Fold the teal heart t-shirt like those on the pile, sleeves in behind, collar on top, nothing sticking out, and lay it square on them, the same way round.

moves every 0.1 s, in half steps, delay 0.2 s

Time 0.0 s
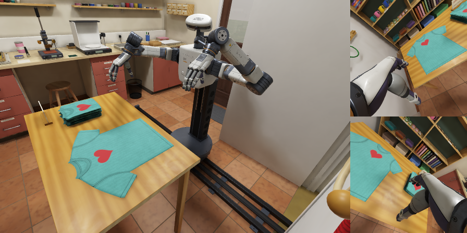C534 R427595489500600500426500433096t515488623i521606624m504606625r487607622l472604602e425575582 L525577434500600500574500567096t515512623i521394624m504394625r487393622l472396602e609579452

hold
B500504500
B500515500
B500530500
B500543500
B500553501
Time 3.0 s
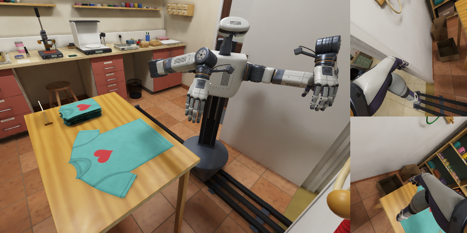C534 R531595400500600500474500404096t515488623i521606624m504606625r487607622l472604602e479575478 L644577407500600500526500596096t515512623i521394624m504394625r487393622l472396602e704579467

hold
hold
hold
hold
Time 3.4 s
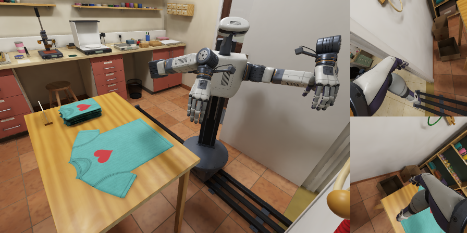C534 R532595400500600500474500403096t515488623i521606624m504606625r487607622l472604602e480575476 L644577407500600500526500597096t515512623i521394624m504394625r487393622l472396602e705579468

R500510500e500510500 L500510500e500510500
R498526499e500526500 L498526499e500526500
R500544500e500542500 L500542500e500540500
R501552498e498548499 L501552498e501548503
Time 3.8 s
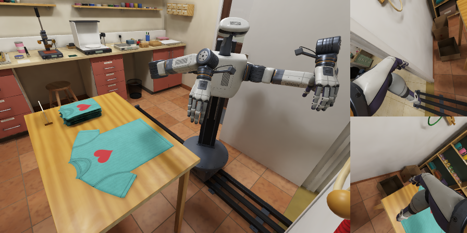C534 R532596400500600500474500403096t515488623i521606624m504606625r487607622l472604602e480576476 L644578408500600500526500597096t515512623i521394624m504394625r487393622l472396602e705579468

R500550500e498544499 L500550500e503544505
R500542500e497540501 L500544500e501540503
R499536502e500538500 L499536502e500540500
R500526500e503534499 L500526500e496534494
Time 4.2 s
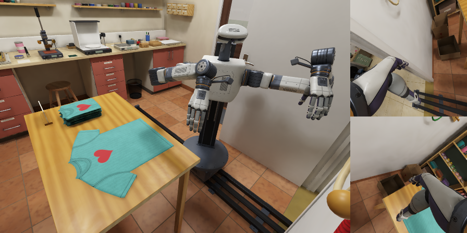C534 R532607399500600500474500403096t515488623i521606624m504606625r487607622l472604602e480585476 L644589407500600500526500597096t515512623i521394624m504394625r487393622l472396602e705588469

Le496520494
hold
hold
hold
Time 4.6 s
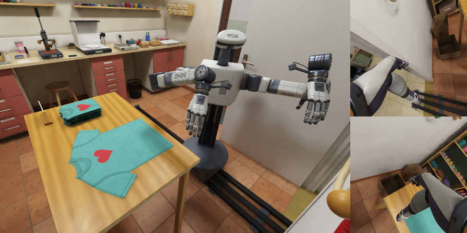C534 R532611399500600500474500403096t515488623i521606624m504606625r487607622l472604602e480592476 L644593407500600500526500597096t515512623i521394624m504394625r487393622l472396602e705595468

hold
hold
R502502501501500498500
R503504503501500496500
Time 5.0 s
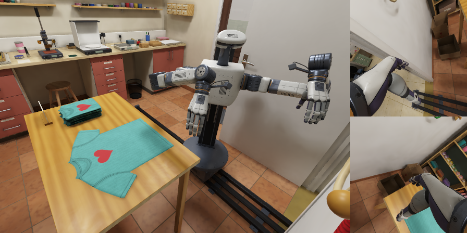C534 R532611400500600500474500403096t515488623i521606624m504606625r487607622l472604602e480592476 L644593407500600500526500597096t515512623i521394624m504394625r487393622l472396602e705595468

R507506504502498492500e492500506
R510508507504498487500e489500507
R515510511505498483500e489502507
R519514514507498477500e490506505
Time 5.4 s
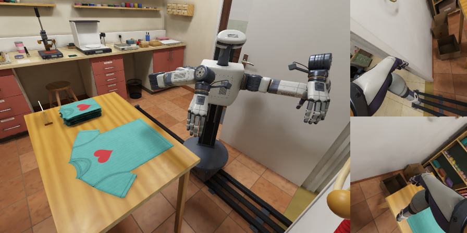C534 R533612400504600501475502403096t515488623i521606624m504606625r487607622l472604602e480592477 L644593407500600500526500597096t515512623i521394624m504394625r487393622l472396602e705595468

R524512516510498474500e487508508
R527512519512498470500e484510510
R530510524513498466500e481508513
R531506527515500461500e479514514
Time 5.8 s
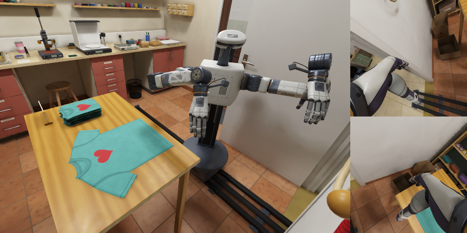C534 R537614403518598506477511403096t515488623i521606624m504606625r487607622l472604602e477593478 L644593407500600500526500597096t515512623i521394624m504394625r487393622l472396602e705595468

R535500530516502457500e479516514
R535496534519502454500e475512519
R537488537523504448500e475514519
R536478539526506445500e474516521
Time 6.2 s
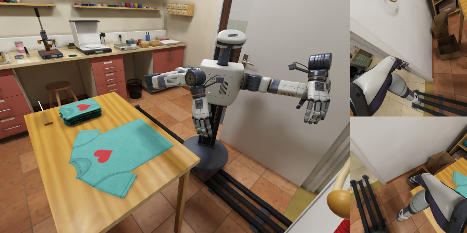C534 R547615410549586517483528405096t515488623i521606624m504606625r487607622l472604602e473596481 L644593407500600500526500597096t515512623i521394624m504394625r487393622l472396602e705595468

R534470538529508442500e474512523
R530462539532510441500e470514528
R521450534534512439500e473514527
R513442531537514436500e472516529
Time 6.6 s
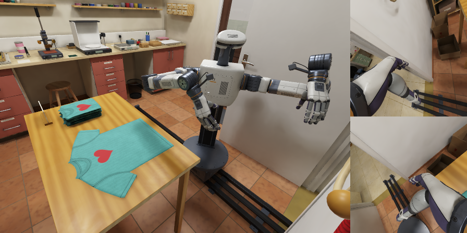C534 R556609418579554527495550414096t515488623i521606624m504606625r487607622l472604602e468599486 L644593407500600500526500597096t515512623i521394624m504394625r487393622l472396602e705595468

R504434527542516434500e471522531
R494426519547516433500e471520531
R480424510552518430500e469516536
R468424502554518429500e471514537
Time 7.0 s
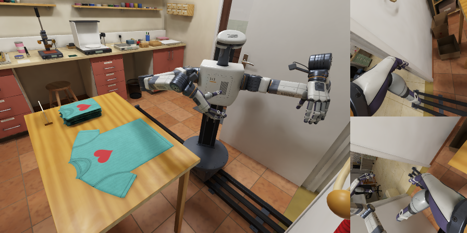C534 R559593425597504526516570430096t515488623i521606624m504606625r487607622l472604602e462602492 L644593407500600500526500597096t515512623i521394624m504394625r487393622l472396602e705595468

R454426494558520430500e473516538
R440432485562520432500e475520538
R428440477564518430500e473518544
R419454470564518430500e476514543
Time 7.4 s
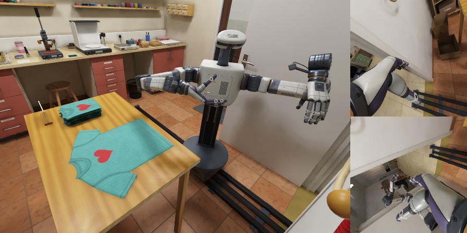C534 R552577424589455506542577453096t515488623i521606624m504606625r487607622l472604602e456605500 L644593407500600500526500597096t515512623i521394624m504394625r487393622l472396602e705595468

R408470464569518430500e478514543
R403486461573518431500e476512549
R401502462573516431500e478508548
R400522464572516433500e481510546
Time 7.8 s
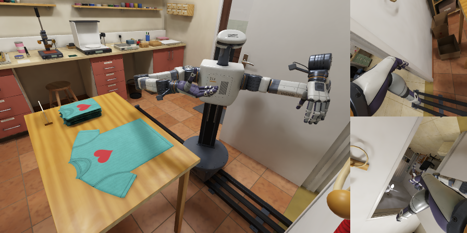C534 R531565415548423459579559482096t515488623i521606624m504606625r487607622l472604602e451608509 L644593407500600500526500597096t515512623i521394624m504394625r487393622l472396602e705595469

R401536468571516435500e483506545
R403548475571514435500e485508548
R409560483571514435500e484502551
R414568493568516438500
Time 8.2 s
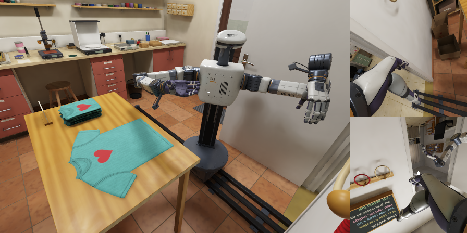C534 R508571407505443418598519493096t515488623i521606624m504606625r487607622l472604602e447609519 L644593407500600500526500597096t515512623i521394624m504394625r487393622l472396602e705595468

R417574505569518442500
R422578515568518444500e490494551
R422580528570520447500e489490553
R428584542570522451500e493494554
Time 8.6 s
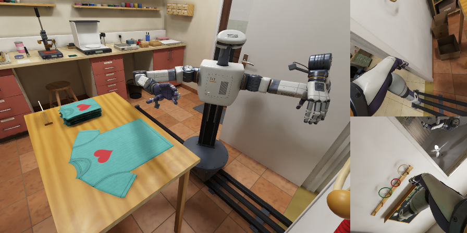C534 R488588406478495403596479480096t515488623i521606624m504606625r487607622l472604602e444609530 L644593407500600500526500597096t515512623i521394624m504394625r487393622l472396602e705595468

R433582552566524458500
R439576560562522463500
R446568565558520470500
R454558565553518477500
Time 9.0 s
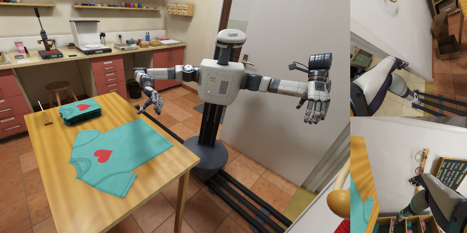C534 R473608416471549418580465451096t515488623i521606624m504606625r487607622l472604602e442608542 L644593407500600500526500597096t515512623i521394624m504394625r487393622l472396602e705594469

R460550565548516482500
R465542564543516482500e500498527
R469536564540514486500
R473530559537512489500
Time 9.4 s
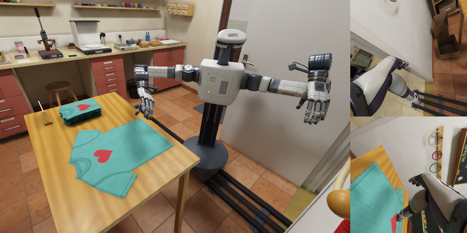C534 R464622432474580446566475430096t515488623i521606624m504606625r487607622l472604602e442605550 L644593407500600500526500597096t515512623i521394624m504394625r487393622l472396602e705595469

R478524556533510489500
R482520551528508492500
R485516546525508493500
R488512538521506494500
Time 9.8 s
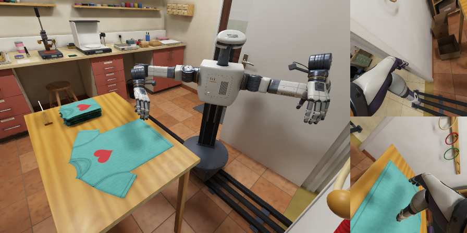C534 R459628445478593471558488419096t515488623i521606624m504606625r487607622l472604602e442604555 L644593407500600500526500597096t515512623i521394624m504394625r487393622l472396602e705595468

R490508530516506495500
R494506525514504496500
R496504518509502497500
R496504511507502498500
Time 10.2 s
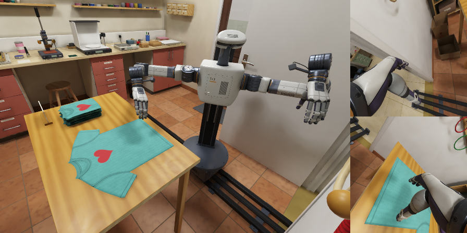C534 R457631454481597485554497416096t515488623i521606624m504606625r487607622l472604602e443604558 L644593407500600500526500597096t515512623i521394624m504394625r487393622l472396602e705595468

hold
hold
hold
Rt500509501i500491501m500491500r500491500l500493504 L475506498500506500500t500491501i500509501m500509500r500510500l500507504
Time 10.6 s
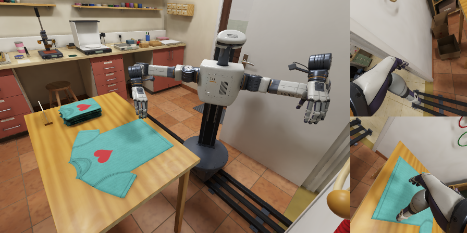C534 R456631456482598489553500415096t515488623i521606624m504606625r487607622l472604602e443604559 L644593407500600500526500597096t515512623i521394624m504394625r487393622l472396602e705595468

R500502500t500512501i500488501m500488500r500488500l500491505 L451512497497510501500t500489501i500512501m500512500r500512500l500509505
R500506500t500514501i500487500m500488500r500488500l500491504 L436516496497514501500t500486501i500513500m500512500r500512500l501509504
R500508500t500512500i500489500m500488500r500488500l501490504 L434516496497514503500t500488500i500511500m500512500r500512500l501510504
R500506500t500512500i500488500m500488500r500488500l501492502 L428518496497516503500t500488500i500512500m500512500r500512500l500508502
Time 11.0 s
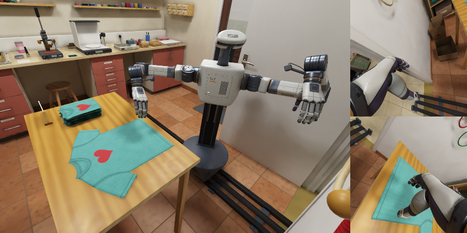C534 R456632456482598489553500415082t515498624i521595625m504597625r488597622l472597606e443604559 L638595407500600499530501595083t515502624i521405625m504404625r488404622l472403606e703595466

R500506500t500511500i500494500m500488500r500488500l500491502 L424518495497518503500t500489500i500506500m500512500r500512500l500509502
R500506500t500505500i500495500m500495500r500495500l500494500 L420520495497518503500t500495500i500505500m500505500r500505500e471500467
R499508502t500503500i500496500m500496500r500496500l500495500 L415522496497520503500t500496500i500504500m500504500r500503500l500505500e467498466
R499508502498500499500t500507500i500494500 L413522497497522503500t500497500m500501500
